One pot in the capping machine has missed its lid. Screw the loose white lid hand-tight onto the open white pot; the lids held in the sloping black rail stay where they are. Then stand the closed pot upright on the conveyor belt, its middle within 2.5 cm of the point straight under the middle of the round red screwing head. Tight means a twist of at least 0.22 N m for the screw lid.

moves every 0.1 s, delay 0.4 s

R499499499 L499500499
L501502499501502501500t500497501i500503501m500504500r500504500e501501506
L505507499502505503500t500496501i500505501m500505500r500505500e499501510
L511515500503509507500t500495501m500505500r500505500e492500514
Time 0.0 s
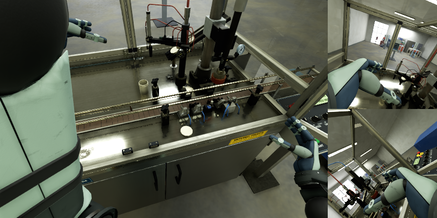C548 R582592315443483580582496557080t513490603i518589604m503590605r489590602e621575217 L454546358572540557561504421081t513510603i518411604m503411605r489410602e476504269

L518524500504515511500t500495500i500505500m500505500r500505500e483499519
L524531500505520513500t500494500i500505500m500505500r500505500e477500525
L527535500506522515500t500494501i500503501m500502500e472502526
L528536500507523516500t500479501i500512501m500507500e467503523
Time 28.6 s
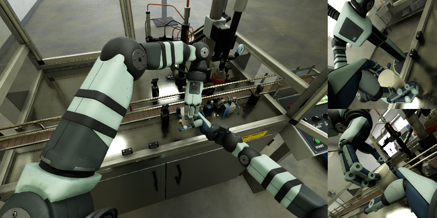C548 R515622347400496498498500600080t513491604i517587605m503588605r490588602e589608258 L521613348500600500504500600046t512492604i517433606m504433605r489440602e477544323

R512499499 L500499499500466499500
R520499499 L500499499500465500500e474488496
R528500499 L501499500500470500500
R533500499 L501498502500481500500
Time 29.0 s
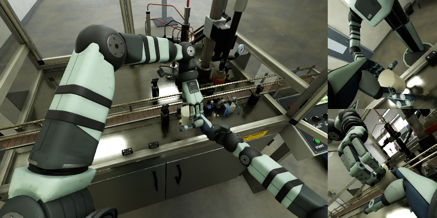C548 R516622347400496498498500600080t513491604i517587605m503588605r490588602e590607258 L521613348499600500461500592046t512492604i517433606m504433605r489440602e469540323

R536501499 L502499506500485500500
R537503499 L504500513500481500500
R536504499 L504501517500475500500
R532505499 L504501520500470499500
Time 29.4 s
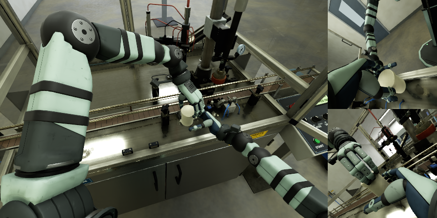C548 R528622348400496498498500600080t513491604i518587605m503588605r490588602e594606256 L522613349500600500421500562046t512492604i517433606m504433605r489440602e458533321

R525504499 L504500521500468499500
R516503499 L504500521500468500500
R509502499 L505501521500469500500
L505501522500468500500
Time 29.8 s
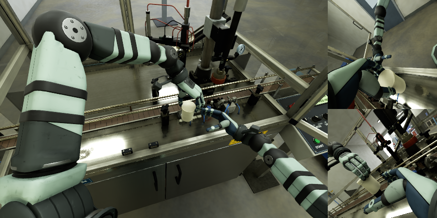C548 R543624348400496498498500600080t513491604i518587605m503588605r490588602e596605253 L523613356500600500404500529046t512492604i517433606m504433605r489440602e454533321

L504501522500468500500
L504501522500468500500
L505501522500468500500
L505501521501468500500
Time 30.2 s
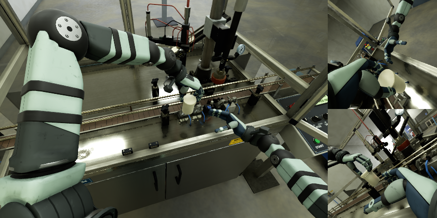C548 R548625348400496498498500600080t513491604i518587605m503588605r490588602e596605254 L525614367500600499402500479046t512492604i517433606m504433605r489440602e454533320

L504501521500468500500e524506502
L504501522500468500500e527509502
L504502522500468500500e533511501
L504501521500468500500e537514500
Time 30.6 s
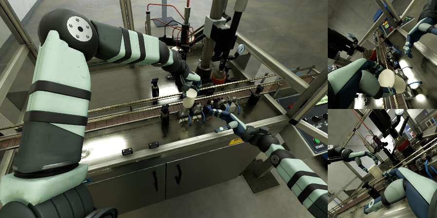C548 R548625348400496498498500600080t513491604i518587605m503588605r490588602e596605254 L528615377500600500424500435046t512492604i517433606m504433605r489440602e461532320

L504501522500468501500e541521500
L503502522500468501500
L503502521500469501500
L502502518500473501500
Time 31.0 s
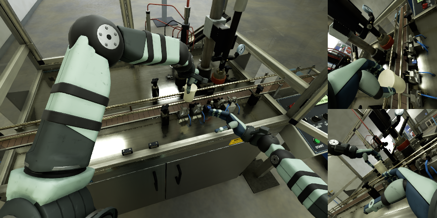C548 R548625348400496498498500600080t513491604i518587605m503588605r490588602e595605254 L529616386501600500458500409046t512492604i517433606m504433605r489440602e469535320

L500502515500478500500
L499501510501484500500e531546493
L501498504501491500500e520535494
hold
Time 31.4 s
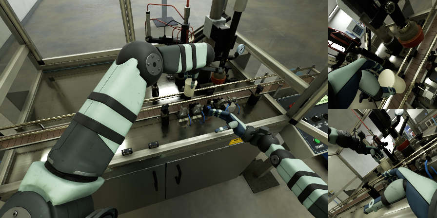C548 R548625348400496498498500600080t513491604i518587605m503588605r490588602e595605254 L531617397500600499509499400046t512492604i517433606m504433605r489440602e492550318

L498498497501499500500t505455484m500516495r501503500
hold
hold
Lr501500500
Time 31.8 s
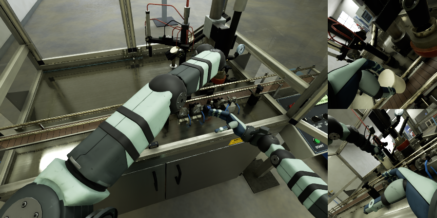C548 R548625348400496498498500600080t513491604i518587605m503588605r490588602e595605253 L532617400500600499525499403046t512492604i517433606m504433605r489440602e500564316

Lr500499500
L497500497
L496499496t503455484r500502500
L496499496
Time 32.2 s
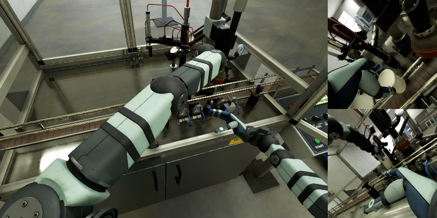C548 R548625348400496498498500600080t513491604i518587605m503588605r490588602e595605254 L532617401500600500526500403046t513492604i517433606m503433605r490440603e501564316

hold
Lr500499500
hold
L499500497
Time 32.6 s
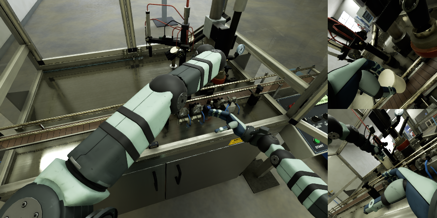C548 R548625348400496498498500600080t513491604i518587605m503588605r490588602e595605254 L532617400500600500526500403046t513492604i517433606m503433605r489440603e500562316

L500501496i500527493r501502499
L503502496501500498500
L506504495502500497500
L508506495502500497500r500504499
L509508495502500498500
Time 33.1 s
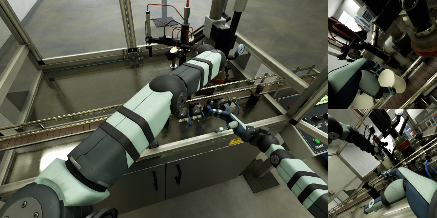C548 R548625348400496498498500600080t513491604i518587605m503588605r490588602e595605254 L532617400500600500526500403046t513492604i517433606m503433605r489439603e501563316

L507511496
L503513497501500499500
L500517497r501502500
L497520498
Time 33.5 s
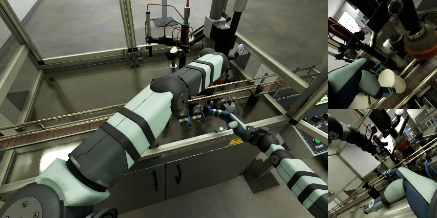C548 R548625348400496498498500600080t513491604i518587605m503588605r490588602e595605254 L536619399504600502526501403046t513492604i518433606m503433605r490440602e501563316

L497521498
L497521497
L498517497
L497512497
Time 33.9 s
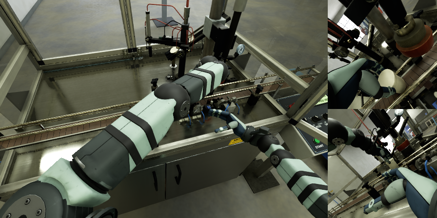C548 R548625348400496498498500600080t513491604i518587605m503588605r490588602e595605254 L538626399504600503526502403046t513492604i518433606m503433605r490440602e502568315

L497507497
L497503497
hold
R499499499 L498501497
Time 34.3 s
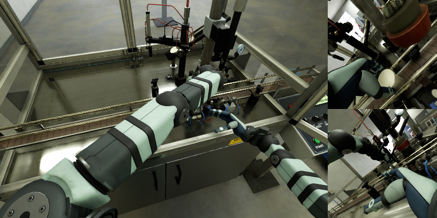C548 R548625348400496498498500600080t513491604i518587605m503588605r490588602e595605254 L538636399504600504526502403046t513492604i518433606m503433605r490440602e503575315

hold
hold
Lt502465492i499521496m500512497r500501500
L497501497t500488499i500507499m500504499
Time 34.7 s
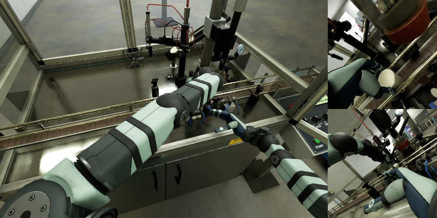C548 R548625348400496498498500600080t513491604i518587605m503588605r490588602e595605254 L538636400505600504526502403046t512492604i518433606m503433605r490440602e503576315

Lt500501500i500499500m500499500r500499500
hold
Li500499500m500499500r500499500
Lt500500499m500499500r500498500
Lt500502499i500497500m500497500r500496500
Lt500505499i500493500m500493500r500491500
Lt500507500i499490499m500488500r500487500
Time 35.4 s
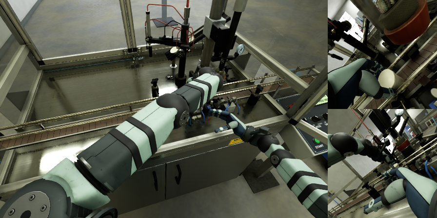C548 R548625348400496498498500600080t513491604i518587605m503588605r490588602e595605254 L538636400504600504526503403051t512495604i518431606m503431605r490439603e503576315

Lt500506501i499490500m501486500r500486500
Lt500507501i499490500m500489500r500485499
Lt500507500i500491499m500491500r500488499
Lt500508499i500493498m500494500r500491500
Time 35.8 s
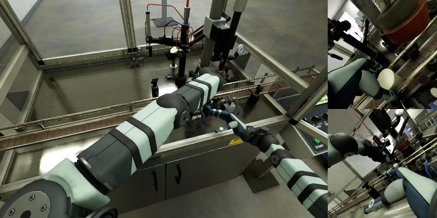C548 R548625348400496498498500600080t513491604i518587605m503588605r490588602e595605254 L538637399504600504526502403061t512499603i518425606m503425605r490431603e503576315

Lr500494500
Lr500495500
hold
hold
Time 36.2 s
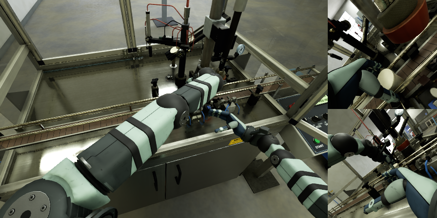C548 R548625348400496498498500600080t513491604i518587605m503588605r490588602e595605254 L538637399504600504526502403081t512506604i518414605m503413605r490416602e503576315

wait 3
L497498497
L496496497
L492493496
L487487494499500497500
L484482490497501494500e471461517
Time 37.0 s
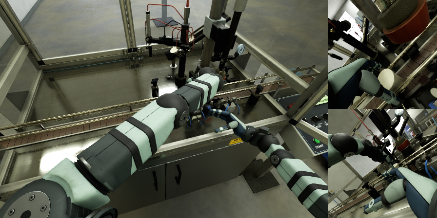C548 R548625348400496498498500600080t513491604i518587605m503588605r490588602e595605254 L538637399504600504526502403081t512511603i518414605m503410605r490410602e503576315

L483484484494502489500
L483489480492504483500
L485493478490505479500
L485497478489504479500
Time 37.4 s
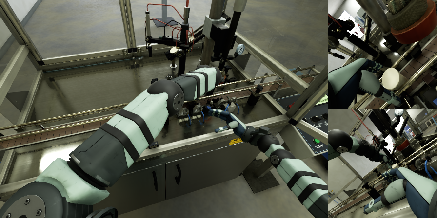C548 R548625348400496498498500600080t513491604i518587605m503588605r490588602e595605254 L534632398509600502525499403081t512511603i517414605m503410605r490410602e495563320

L486501479489504479500
L488506480490504480500
L494515487493503487500
L500524494497501494500
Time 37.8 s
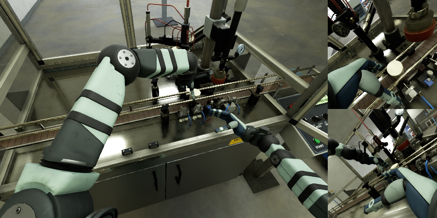C548 R548625348400496498498500600080t513491604i518587605m503588605r490588602e596605254 L529628390532594489518483403081t512511603i517414605m503410605r490410602e474551327

L508521499499500498500
L514513502
L518506503
L518501503
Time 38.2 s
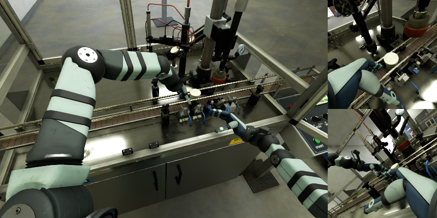C548 R548625348400497498498500600080t513491604i518587605m503588605r490588602e596605254 L527634383553581476507468406081t512511603i517414605m503410605r490410602e454555331

L518499503
L518499504
L519499504
L519500503
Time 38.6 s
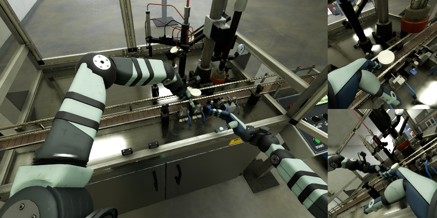C548 R548625348400496498498500600080t513491604i518587605m503588605r490588602e595605254 L533638385553581476507467406081t512511603i517414605m503410605r490410602e461559331

L518499503
L517499504
L518499504
L518500504
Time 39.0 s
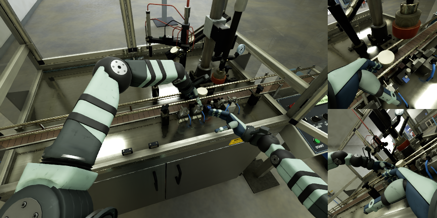C548 R548625348400496498498500600080t513491604i518587605m503588605r490588602e595605254 L542638387553581476507467406081t512511603i517414605m503410605r490410602e470562330

L516499503500500500500
L514499502
L510499502
L506499500
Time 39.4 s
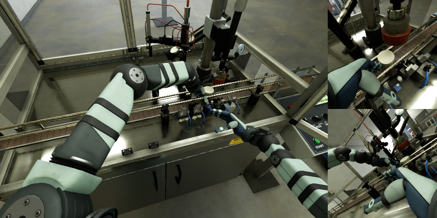C548 R548625348400496498498500600080t513491604i518587605m503588605r490588602e595605254 L550638390553581476507467406081t512511603i517414605m503410605r490410602e480566328

hold
hold
hold
L495499497
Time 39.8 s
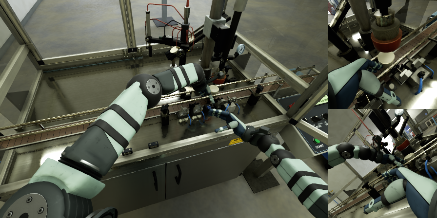C548 R548625348400496498498500600080t513491604i518587605m503588605r490588602e595605254 L555638391553581476507467406081t512511603i517414605m503410605r490410602e487570325

L491497496
L483493494
L477487492
L476475492
L478464492501500500500e474476503
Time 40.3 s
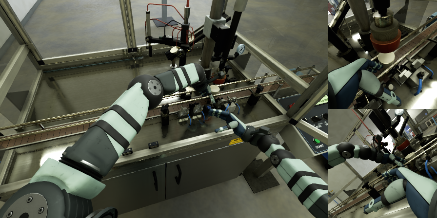C548 R548625348400496498498500600080t513491604i518587605m503588605r490588602e595605254 L555638391553581476507467406081t512511603i517414605m503410605r490410602e485568326

L482459489505499503500
L485459485509497507500
L488464482513494510500
L489469480516493511500
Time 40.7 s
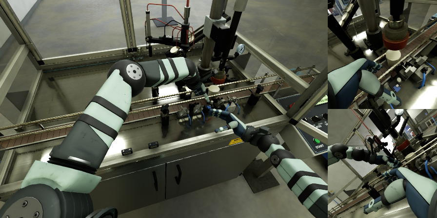C548 R548625348400496498498500600080t513491604i518587605m503588605r490588602e596605253 L546630388554581476508468406081t512511603i517414605m503410605r490410602e471557329

L491473479518493512500
L492477480518493512500
L492479482516493511500
L493482484514494510500
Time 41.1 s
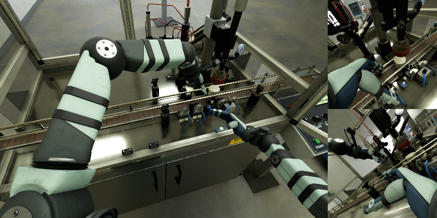C548 R548625348400496498498500600080t513491604i518587605m503588605r490588602e596605254 L539614383545589494516485403081t512511603i517414605m503410605r490410602e467542324

L496487488510496507500
L497492493506498505500
hold
L498499499
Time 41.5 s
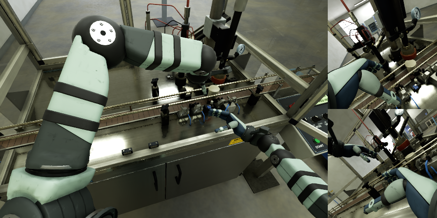C548 R548625348400496498498500600080t513491604i518587605m503588605r490588602e595605254 L535605377531593519526511404081t512511603i517414605m503410605r490410602e472534319

L499499499500500500500
hold
hold
hold
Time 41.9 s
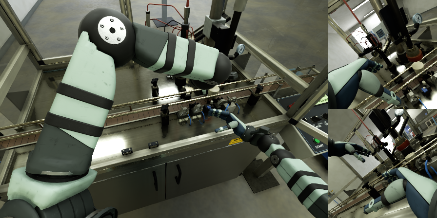C548 R548625348400496498498500600080t513491604i518587605m503588605r490588602e595605254 L533601374523593530528523407081t512511603i517414605m503410605r490410602e476531315

L500500499
L501500499
L501500499
hold
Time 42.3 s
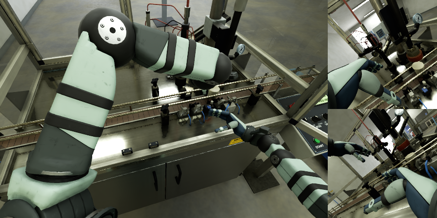C548 R548625348400496498498500600080t513491604i518587605m503588605r490588602e595605254 L533601374522593530528523407081t512511603i517414605m503410605r490410602e477531315

hold
hold
hold
hold
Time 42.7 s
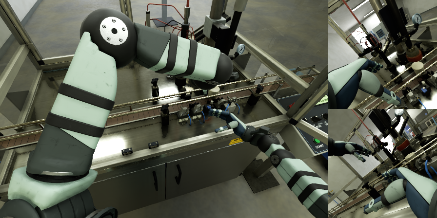C548 R548625348400496498498500600080t513491604i518587605m503588605r490588602e595605254 L534601374522593530528523407081t512511603i517414605m503410605r490410602e477531315

hold
hold
hold
hold
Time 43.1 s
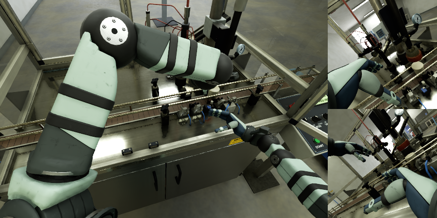C548 R548625348400496498498500600080t513491604i518587605m503588605r490588602e595605254 L534601374522593530528523407081t512511603i517414605m503410605r490410602e477531315

hold
hold
hold
hold
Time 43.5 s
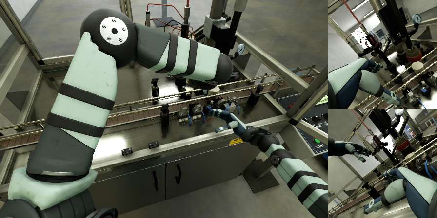C548 R548625348400496498498500600080t513491604i518587605m503588605r490588602e595605254 L534601374522593530528523407081t512511603i517414605m503410605r490410602e477531315

done
